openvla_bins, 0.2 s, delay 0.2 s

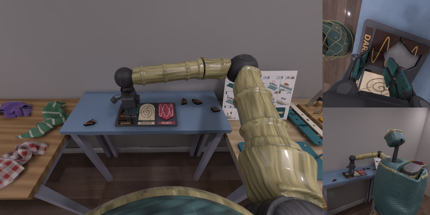R -154 42 723, 0 73 69, -2 -69 73, 53. Head -16 44. Camera 570, 0 -72 -69

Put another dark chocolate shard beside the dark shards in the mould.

145 118 129 128 115 115 101 128 128
